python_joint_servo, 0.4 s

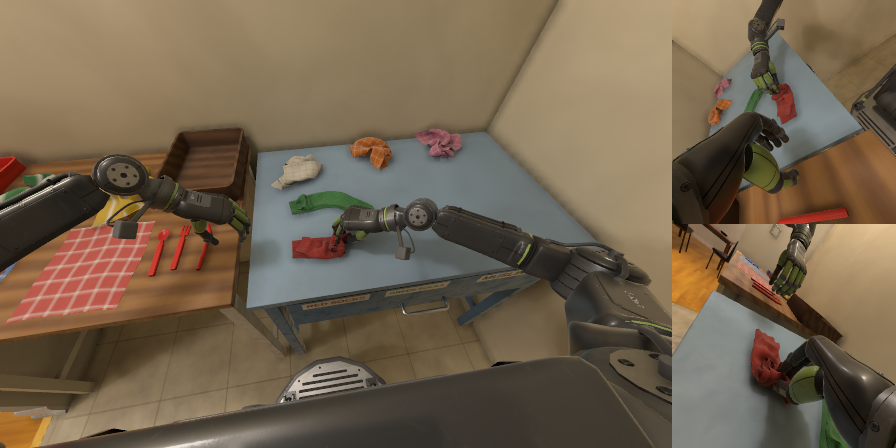R joints 43 50 -64 105 92 -31 -37, 447 -77 845, 13 36 -92, 36 85 38, 4, tips 15 36 125, 22 55 127, 3 55 127, -13 48 122, -28 49 109. L joints 73 60 -77 103 108 -65 -49, 436 198 923, -1 0 -100, -9 100 1, 44, tips 15 -17 124, 21 -76 126, 4 -76 125, -13 -77 122, -28 -79 109. Torso joints 413. Base. Head -8 52. Camera 96 -10 1374, 61 -9 -79, -14 -99 0
right.servo_j([0.753, 0.879, -1.123, 1.837, 1.602, -0.543, -0.647])
right.gripper.move(0.004)
right.move_thumb(0.015, 0.036, 0.125)
right.move_index(0.022, 0.055, 0.127)
right.move_middle(0.003, 0.055, 0.127)
right.move_ring(-0.013, 0.048, 0.122)
right.move_little(-0.028, 0.049, 0.109)
left.servo_j([1.266, 1.039, -1.336, 1.790, 1.888, -1.127, -0.853])
left.gripper.move(0.044)
left.move_thumb(0.015, -0.017, 0.124)
left.move_index(0.021, -0.076, 0.126)
left.move_middle(0.004, -0.076, 0.125)
left.move_ring(-0.013, -0.077, 0.122)
left.move_little(-0.028, -0.079, 0.109)
torso.move(0.413)
base.move(0.000, 0.000, 0.000)
head.move(-0.140, 0.909)

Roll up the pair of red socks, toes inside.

right.servo_j([0.751, 0.870, -1.127, 1.827, 1.596, -0.543, -0.647])
right.gripper.move(0.000)
right.move_thumb(0.022, 0.082, 0.098)
right.move_index(0.018, 0.027, 0.112)
right.move_middle(0.005, 0.039, 0.118)
right.move_ring(-0.013, 0.047, 0.122)
left.servo_j([1.266, 1.038, -1.336, 1.788, 1.888, -1.127, -0.854])
